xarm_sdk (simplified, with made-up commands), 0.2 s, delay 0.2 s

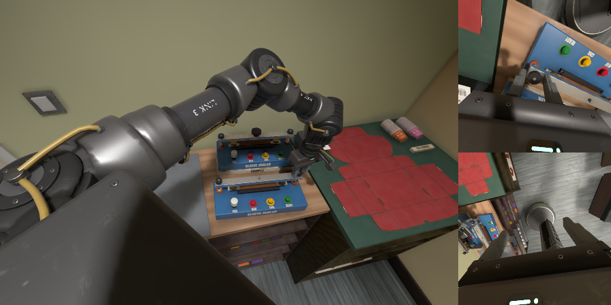R 370 -290 1365, 0 0 -100, -61 -79 0, 110. L 620 126 975, 0 -1 -100, -87 50 0, 35. Head 40 49. Camera 111 50 1594, 51 42 -75, 64 -77 0
right.set_servo_cartesian([370.1, -290.2, 1364.8, 180.0, 0.0, -37.4])
right.set_gripper_position(850)
left.set_servo_cartesian([620.5, 126.3, 975.3, -179.9, -0.3, -120.1])
left.set_gripper_position(273)
head.move(39.6, 48.8)

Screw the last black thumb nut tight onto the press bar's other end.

right.set_servo_cartesian([370.0, -290.2, 1364.9, 180.0, 0.0, -37.5])
left.set_servo_cartesian([619.1, 128.8, 976.8, -179.7, 0.0, -71.8])
